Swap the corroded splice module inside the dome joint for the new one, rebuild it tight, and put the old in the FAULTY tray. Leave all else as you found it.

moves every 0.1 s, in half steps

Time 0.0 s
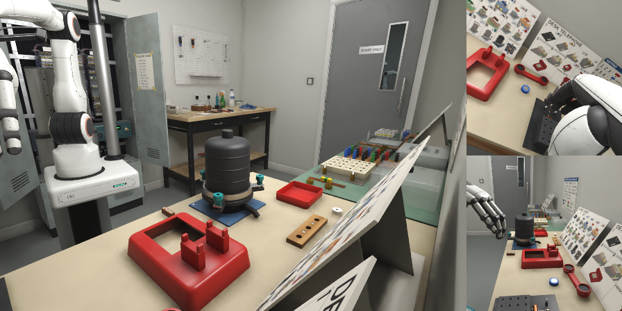C516 R392521363500600499564499423136t521485675i530648677m506649678r482650673l460647646e347449487

hold
hold
Ri501500500m501500500r500485502l500497502
Ri503500500m502500500r501441491l502469509
Rm503500500r502416458l509424494
Ri503501500r503429424l511414454
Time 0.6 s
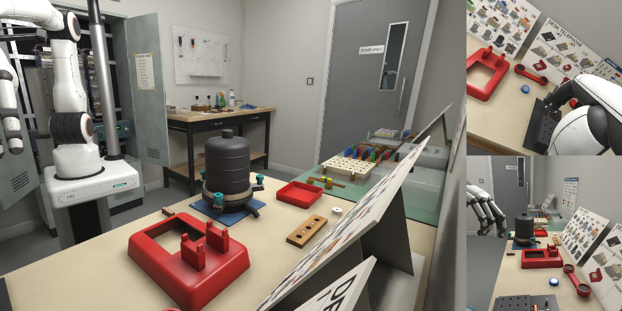C516 R392521363500600499564499423136t521485675i533648677m508649678r484573647l466589650e347449487

Rr501467433l506445432
Rr501494465l502484452
Rl499502479
Rr501501498l501502495
Rl501501496 B500504500
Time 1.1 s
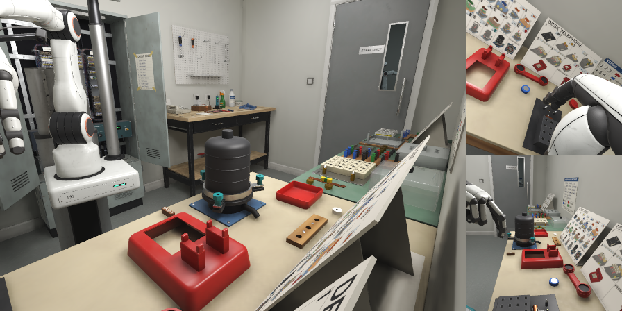C516 R392521363500600499564499423136t521484675i534648677m509649678r485557595l469555587e347449487

Ri500501500l501500497 B500513500
B500526500
B501538499
B501549499
B501555500
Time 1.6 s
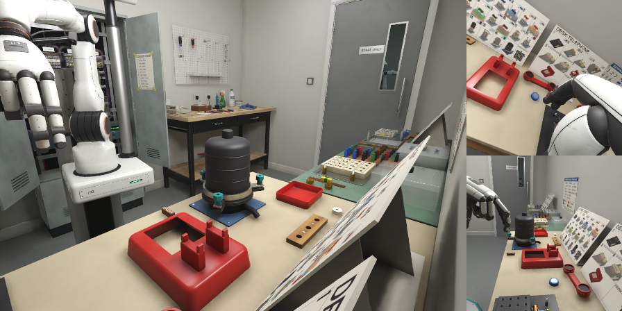C516 R406521374500600499564499423136t521484675i534649677m509649678r486557594l470555585e359449496

B501561500
B501563499
B501563499
B501559499
B501553499
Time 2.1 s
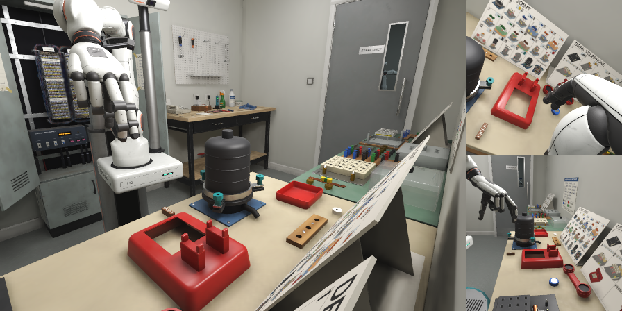C516 R432521395500600499563499423136t521484675i534649677m509649678r486557594l470555585e385449517

B501545500
B500535500
R496500498 B500522500
B500510500
hold
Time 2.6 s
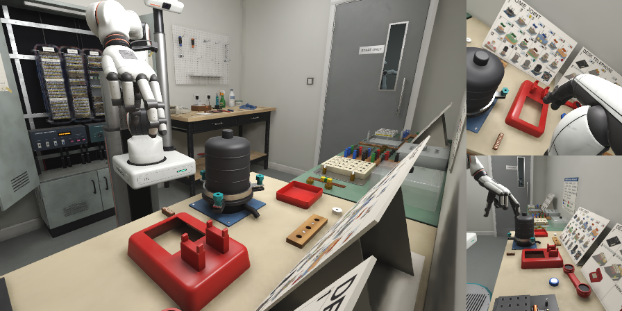C516 R442521404500600499563499423136t521484675i534649677m509649678r486557594l470555585e398449528

hold
hold
hold
hold
hold
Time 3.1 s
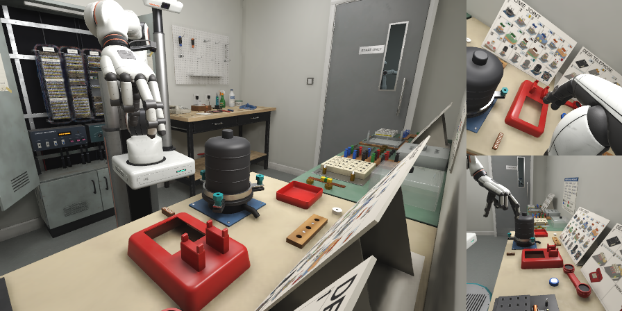C516 R442521403500600499563499423136t521484675i534649677m509649678r486557594l470555585e398449527

R502502505500504500500t500502501i500495501m500498500
R506506510500508500500t500507501i500489501m500492500
R508506514500512500500t500512501i500486501m500488500
R508508514500514500500t500514501i500488500m500488500
R509508516500514500500i500489500m500488500
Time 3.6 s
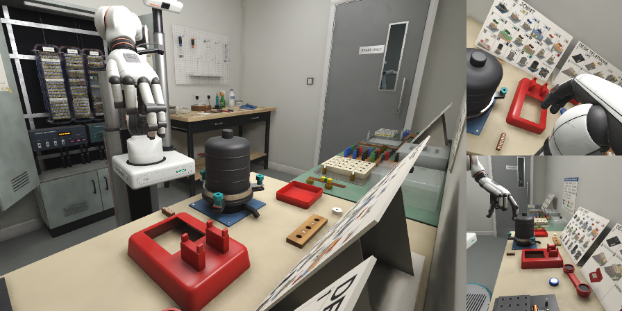C516 R444523406500600500556500417116t521497677i534632678m509636678r486557594l470555585e396450530

R509508516500518500500i500489500m500488500
R511510517499520502500i500489500m500488500
R511510517499522502500t500501498i500489500m500488500
R510510519500526500500t500507499i500489500m500488500
R512512520500528500500t500511500i500488500m500488500
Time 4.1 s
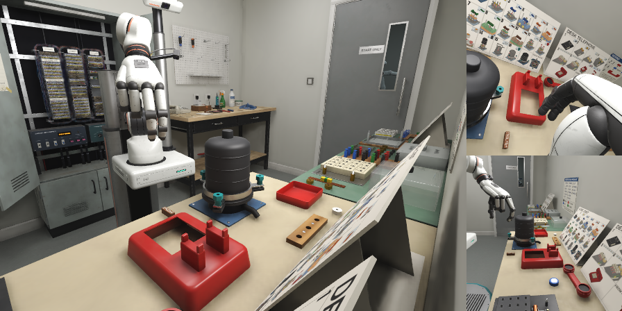C516 R447526411500600499536500407088t522506677i534614678m509617678r486557594l470555585e392452535

R512512520500528500500t500511500i500488500m500488500
R512512520500532500500t500512500i500488500m500488500
R513510518500532500500t500511500i500487500m500488500
R513510518502534501500t500511500i500494500m500488500
R513512518502534501500t500511500i500494500m500495500
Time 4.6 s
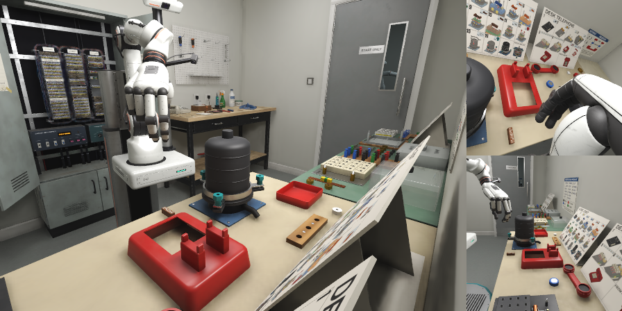C516 R450529416500600500507500400053t522523677i534597678m509598678r486557594l470555585e386452535

R513512518499536502500t500511500m500495500
R512512520499536502500t500512500
R513512518502534501500t500502500i500498500m500499500
R513512518502534501500t500510498i499494498m500494498r500500498l501500499
R513512518502534501500t500502500i500500499m500499500r500500499l501500500
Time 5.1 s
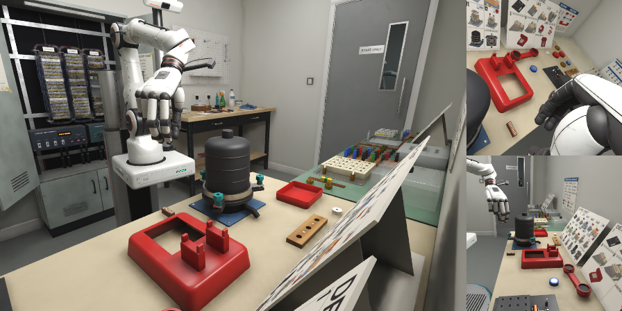C516 R454532421500600499474499404034t522536676i533591677m509592677r486557593l470555584e386451528

R512512520501536498500t500505500i500501500
R512512520500536496500t500504500i500500501m500499500
R511512522500534496500t501516496i499493498m500493497r500500496l500501497
R511514522498532495500t499500500i500501500m500501500r500500501l500500501
R511514522497532494500t499496501r500500501l500500501
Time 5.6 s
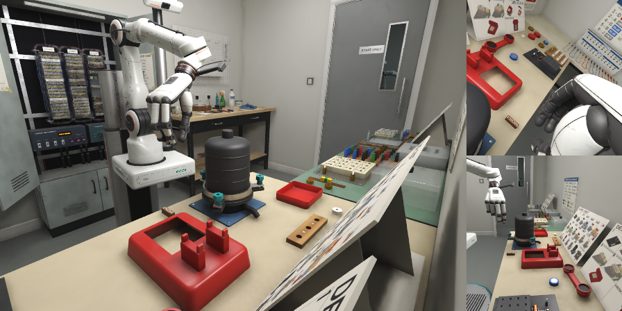C516 R458536427504600496444499417025t522544675i533591677m509591677r486557593l470555584e389449522

R511514522497532494500
R512514525496532491500t500497501
R513514526494530490500
R514516528493528492500
R516518529493526492500
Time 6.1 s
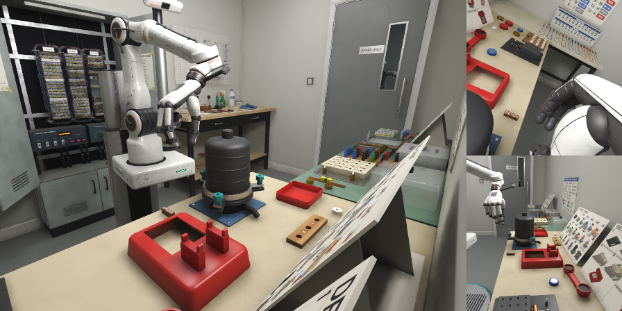C516 R462540434510599487422499437034t521539677i534594678m509594678r486557594l470555585e393449518

R516518529493518492500
R515518531492510493500
R517518532492502493500
R514516528494500494500
R508510518
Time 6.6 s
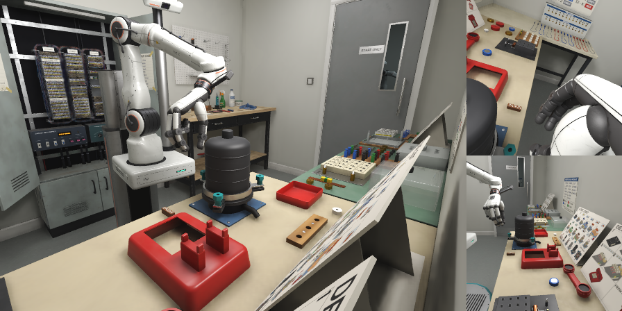C516 R467544441514597478418499443034t521539677i534594678m509594678r486557594l470555585e393449516

hold
hold
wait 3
R498498499
hold
hold
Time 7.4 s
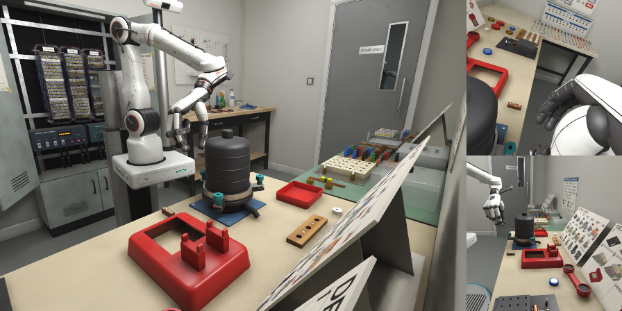C516 R467544441514597479418500443034t521539677i534594678m509594678r486557594l470555585e393449516

hold
R508514493500506500500
R520528488500512500500
R531540485500520500500
R535544482499526497500
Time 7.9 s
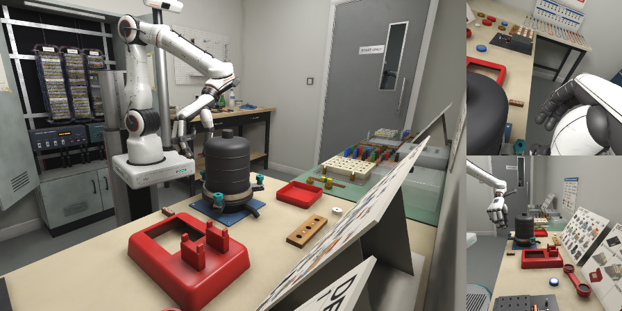C516 R472551439512597477412500453034t521539677i534594678m509594678r486557594l470555585e402448512

R535546482499526497500
R531540485500520500500
R518524492500510500500
R504506497
hold
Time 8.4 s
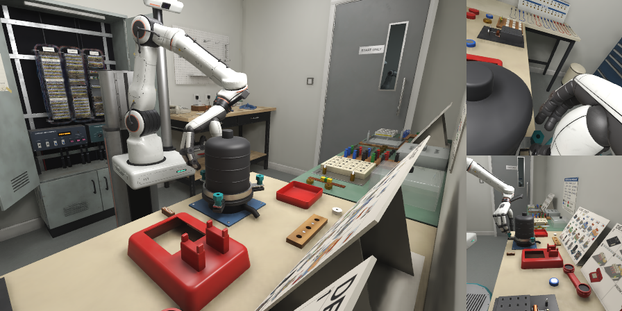C516 R477558436509597476407500464034t521539677i534594678m509594678r486557594l470555585e417450505

hold
hold
hold
R499510497t500501500i500499500m500499500
R499522497
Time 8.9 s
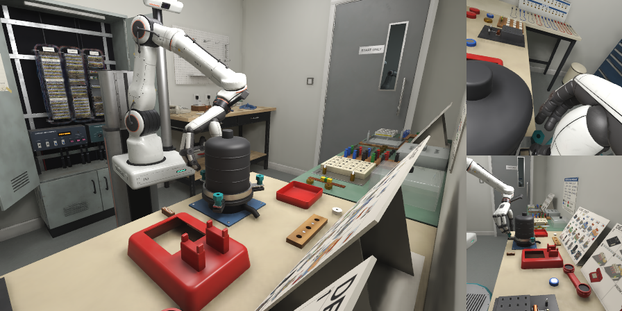C516 R477560436509597476407500463033t521539677i534594678m509593678r486557594l470555585e417450505

R499526497
R497522501t500503500i500498500m500498500
R497514501t500505500i500496500m500496500
R497504501t500505500i500496500m500496500
R498500499t500505500i500496500m500495500
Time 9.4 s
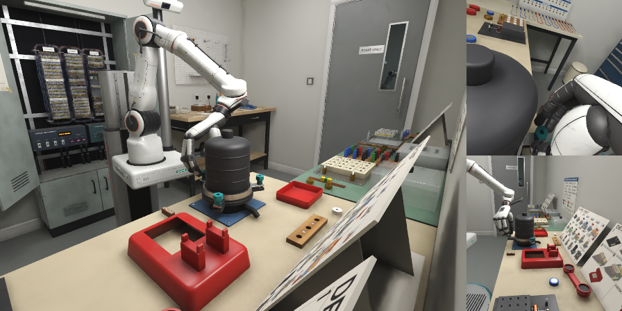C516 R477564436509597476407500463024t521544677i534590678m509589678r486557594l470555585e420451504

Rt500505500i500496500m500495500
Rt500505500i500495500m501500500
R499498502501494498500t500505500i500501500m500501500
R497500501501466498500t500505498i499497499m500496498
R494500499500436500500t501514495i498492497m499490496r500500496l501501497
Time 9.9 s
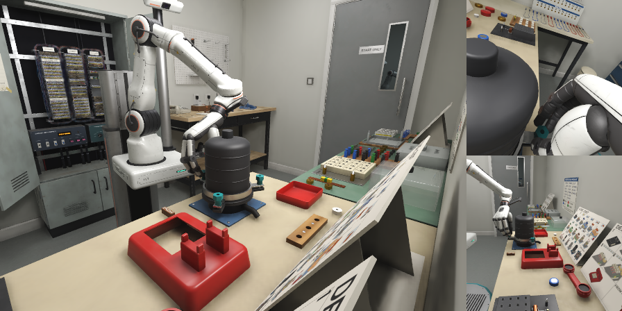C516 R477564436514597478415500448018t522549677i534588678m509588678r486557594l470555585e416450506

R492498498500422500500t501519493i498488496m500487495l501501496
R495498497501422498500t502522492i498489496r500500496
R495498497499420497500t502524491i498488496m500487495r500500496l501501496
R495498497499426497500t502527490i498487496m499486495r500500496
R496498498498456499500r500501496l501501497
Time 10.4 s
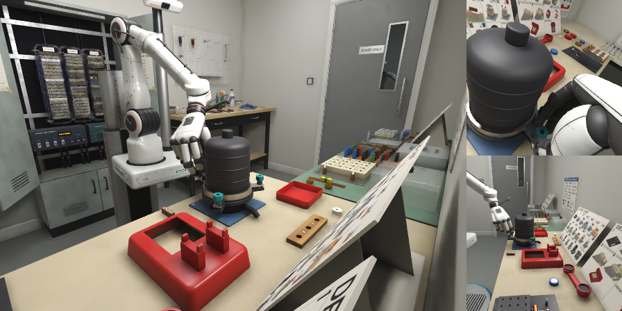C516 R477564436525597493469501405015t522550676i534586677m508586677r486557587l470557578e392449518

R500498500498484499500r500501496l500501497
Rr500501496l500501497
hold
Rt501520493i498490497m500490496r500501498l500500498
Rt500507498i499497499m500496499r500500501l500500501
Rt500499500i500501500m500501500
Rt500499500i500501500m500501500
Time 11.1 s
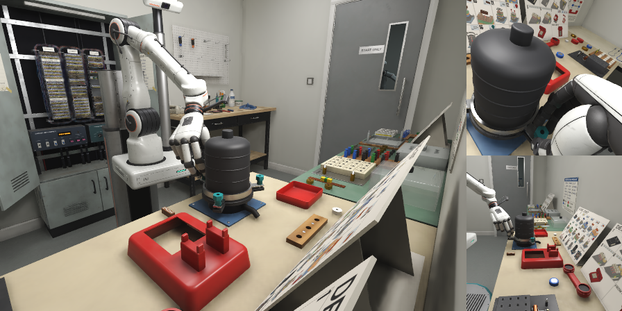C516 R477564436525597492472500404018t522548676i534588678m508588678r486558584l469558576e390449519

Rt500498500i500501500m500502500
Rt500498500i500502500m500502500
Rt500496500i500504500m500504500
Rm500504500
Rt500498500i500501500
R498500499t500498500m500501500r500500502l501499502
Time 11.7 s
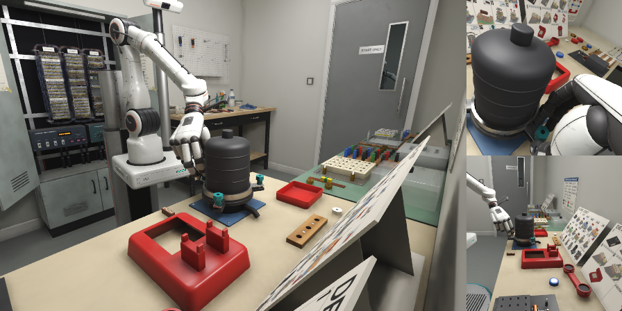C516 R477564436525597492471500404027t522544676i534592678m508593678r486558584l469558576e390449519

R498500499500506500500t500498500m501499500r499500504l500499502
R498500499500538500500t500497500i500501500r499500505l500499502
R499500502500572500500i500501500r499501505l500499502
R503502504500590500500r500500503l500500502
R505502503501604503500r500500503l500500502
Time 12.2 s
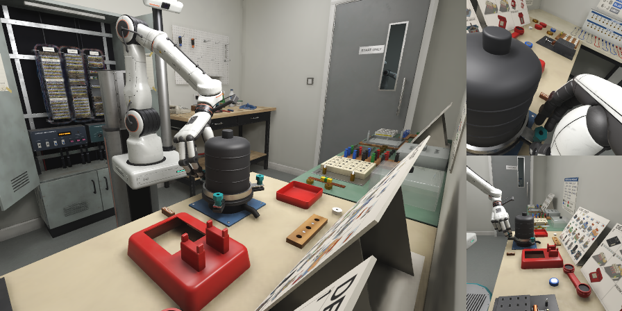C516 R476564435520596482432500426029t522541676i534592678m509592678r486558590l469557579e403448512

R508504502501610503500t500504500i500495500m500496500r500499504l501499505
R509504500502610501500r500499503
R506502501502584501500i500495500m500496500
R502502501502540501500t500503500i500495500m500496500
R497500501t500503500i499500500m500501500
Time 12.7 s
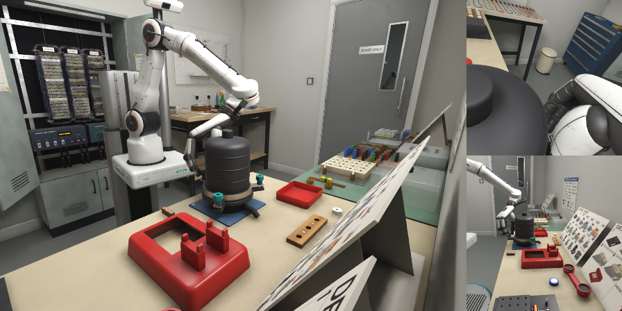C516 R477565435500596474400500497021t522545676i534587678m509588678r486557594l470556584e429454499

Ri500501500m500501500
R496500500501472498500i499497499m500498499
R491500500501430498500t500507498i499493498m500494498r500500497l501500498
R489496499500400500500t501512496i499490497m500492497r500500496l501501496
R489496499500388500500t501513496r500500496
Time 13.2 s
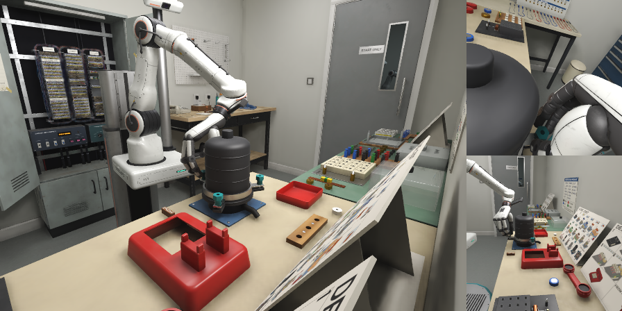C516 R477565435512597477410500456018t522546676i533586678m509586677r486557592l470556582e417450505

R490496497500392500500t500514496i499492498r500500496l501501496
R492496498501402498500r500500496l501501497
R494496499499416497500t500510497i499495499m500496499l500500498
R494496499498448499500t500503499i500498499m500499500r500500501l500500501
R496496500498482499500t500499500i500500499m500501500r500500503l500499502
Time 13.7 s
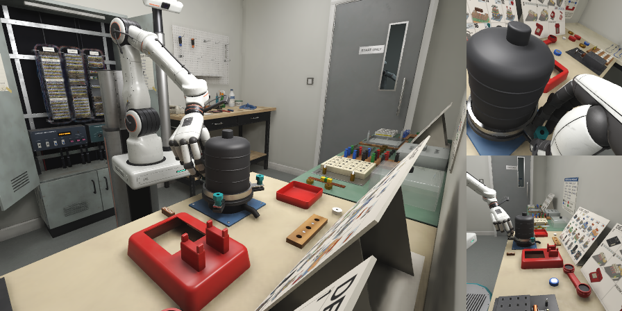C516 R476565435525597493469501405018t523547676i534585678m509586677r486557587l470557578e391449519

R499498502498498499500t500498500i500501500
R499498502498508499500t500498500i500501500m500502500
R499498502500540500500t500497500i500502500m500503500
R501498503500572500500i499502499
R507500504499592502500
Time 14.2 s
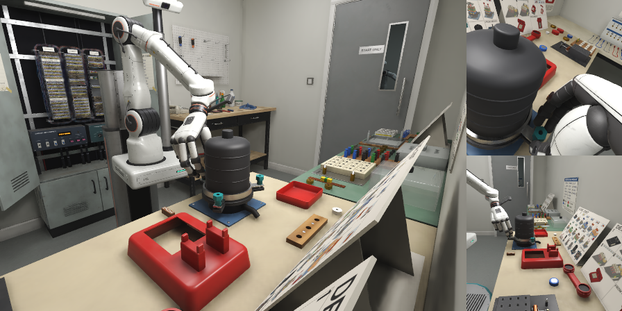C516 R476564435524596488453501412024t523543676i535588678m509589677r486557590l470556580e397448515

R508502502501602503500t499499500i500503500m500501500r500500502l500500502
R508502502502608501500t499504501i500497501m500496501r500500504l500499505
R508502502502612501500i500497501
R508502502502588501500t499505500i500495500m500496500
R503504499502540501500t500501500i500494500m500499500
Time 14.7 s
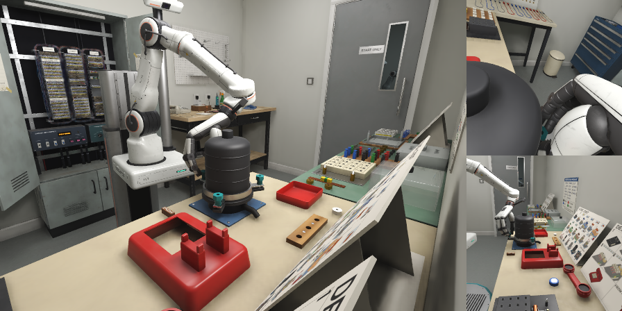C516 R477564436502596474400500493020t522546677i534587678m509588679r486557594l469555585e427453500

Rt500504499i499497499m500497499l501500500
Rt501510497i499496498m500494498r500500497l501501497
R496500500500474500500t501516495i498494497m500492497r500500496l501501496
R494498499500430500500t501514496i499494498m500493497r500500496
R489498499501400498500t500511497i499495499m500494498r500500496l501501496
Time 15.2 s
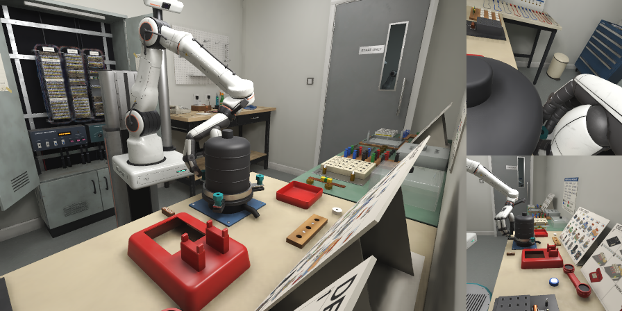C516 R477565435507597475404500473017t521548676i534586678m509587678r486557590l470556581e422452503

R488498496501392498500r500500496
R491498495500396500500t501513497r500500496l501501497
R493498496500404500500t501515495i499494498m500493497r500501496l500501497
R495498497499418497500t501512497i499495499m500494498
R495498497499450497500t500504499i500498499m500498499r500500501l500500501
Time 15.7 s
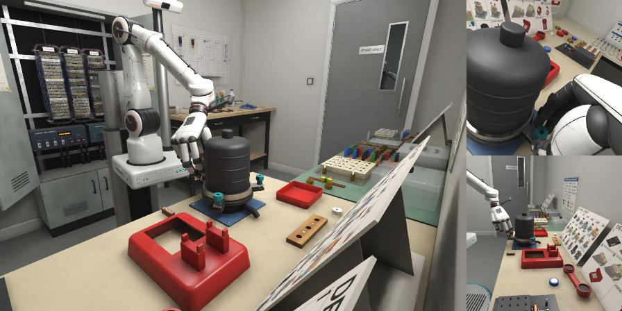C516 R476564435523597490457500410017t521548676i534585678m509587678r486558585l470558577e393449517

R496498498498482499500t500499500i500501500m500501500
Rt499498500i500501500
R500500500500510500500t499498500i500502500m500502500r500500501
R502500501500540500500t500497500i500502500m500502500
R504500502500570500500t500495500i499505500m500505500r500500501l501499501
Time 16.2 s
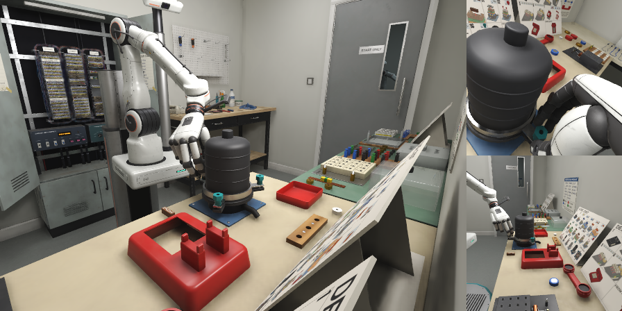C516 R476564435524597491466500406022t521545677i534588678m509589678r487557587l470557578e393449517

R505500503500590500500t500496500m500503500r500500503l501498503
R507500504499604502500l500498504
R508502502501610503500t500506500i500494500m500495500r499500506l500499505
R509502500502612501500i500494500l500500504
R506502501502586501500t500506500i500494500m500494500
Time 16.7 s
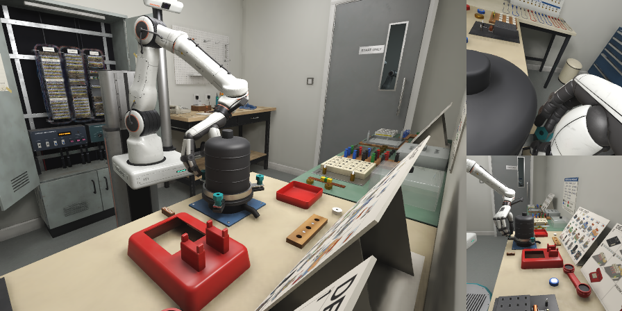C516 R477564435506596474402500480021t521545677i534588678m509589678r486557593l470555584e424452502

R502502501502540501500t500505500i500499500m500494500
Rt500503499i500497499m500498499
Rt501508498i499494498m499496498r500500497l500500498
R496502500501474498500t501514495i499491497m499494496r500500496l501500496
R492500498501430498500t501515495i498491497m499493497r500500496l501501496
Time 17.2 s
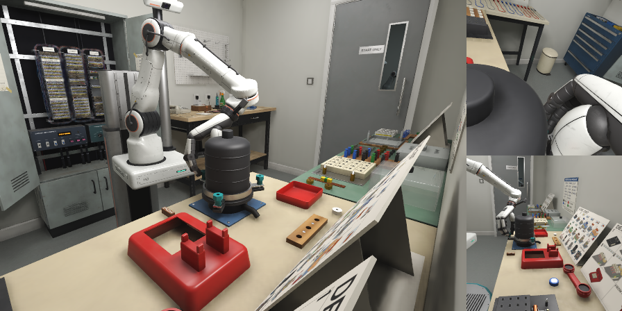C516 R477565435503597474401500490017t521548677i534587678m509586678r486557591l470555583e427453500

R489498499500400500500i498491497r500500496l501501496
R489498499500392500500t501514496r500500496l501501496
R490498497500394500500r500501496
R491498495499402497500t500514496i499492498r500501496l501501497
R493498496499416497500t499511497i499494499m501497499l500500498
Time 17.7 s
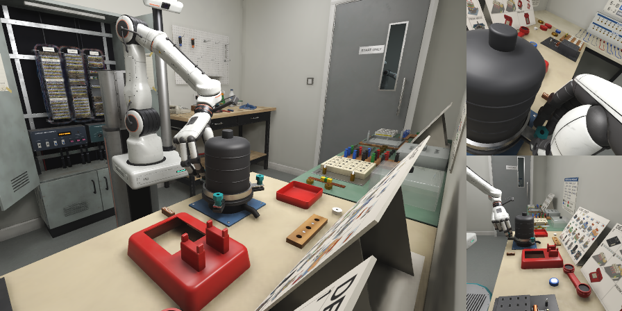C516 R477564435522597488451501413016t523548676i534585678m508585677r486558585l470557577e397448515

R495498497498450499500t500504499i500498500m500499500r500500501l500500501
R498498499498482499500t500499500i500501500m500501500r500499502
Rt499499500m499501500
R498500499500510500500t499498500i499502499m500502500r500500501
R500500500500540500500t500498500m500503500
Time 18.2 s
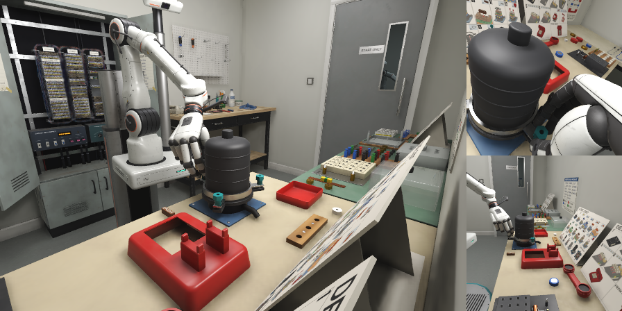C516 R476564435525597493471500404019t523546677i534588678m508586677r486557586l470557578e391449519

R504500502500570500500t500496500i499504500m500504500
R507500504499592502500i500503500
R507500504501602503500m500501500
R508502502502610501500t499505500i500495500m501497501r500500507l500498506
R509502500502610501500i500496500
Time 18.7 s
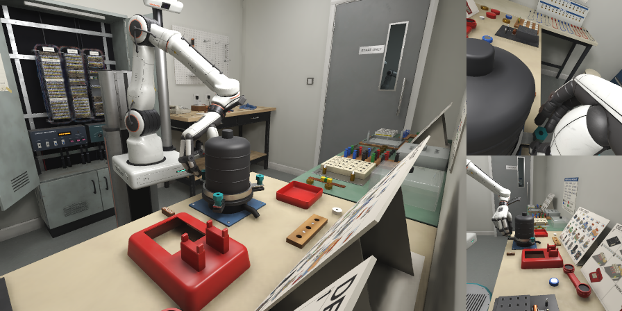C516 R477564436511596476408501460026t523543677i533591678m508590678r486557588l470556579e417450505

R507502499502584501500i500495500m501496500
R503502499502542501500t499499500i500499500m500495500
Rt500504498i500498499m500496498r499500500l501501500
Rt501510497i499495498m500494497r499500496l501501497
R496500500500472500500t501516496i499493498m500493496r500500496l501501496
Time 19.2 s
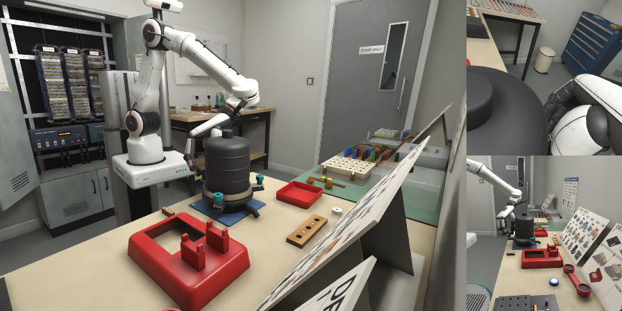C516 R477564435501597474400500498019t522547676i534587678m509587678r486557593l470556583e429454498

R492498498500430500500t501514496r500500496
R489496499501400498500r500500496l501501496
R490498497501390498500m499493497r500500496
R490498497501394498500r500501496l501501497
R491498495499406497500r500501496l500501497
